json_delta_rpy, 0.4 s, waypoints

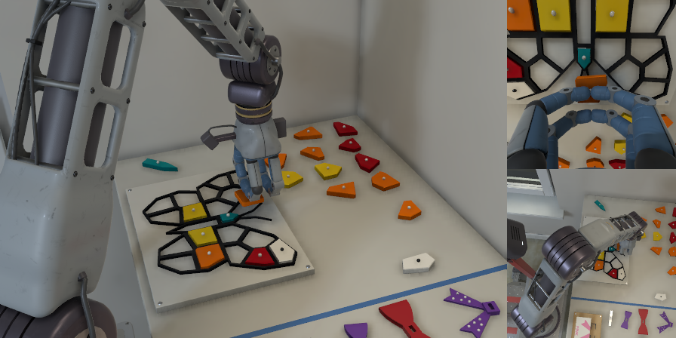R 670 372 848, 0 0 -100, -3 100 0, 0, tips 18 -8 130, 18 7 131, -18 6 130, -18 -6 130. Base. Camera 411 -519 1468, 23 82 -52, 95 -30 -5

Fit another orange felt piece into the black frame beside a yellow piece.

{"arm": {"position": {"x": -81.4, "y": 65.6, "z": -4.2}, "rotation": {"roll": 0.1, "pitch": 0.4, "yaw": -1.2}, "thumb": {"thumb_x": 0.0, "thumb_y": 3.7, "thumb_z": -2.2}, "index": {"index_x": 0.0, "index_y": -5.8, "index_z": -3.1}, "middle": {"middle_x": 0.0, "middle_y": -4.6, "middle_z": -2.3}, "ring": {"ring_x": 0.0, "ring_y": 4.6, "ring_z": -2.3}}}
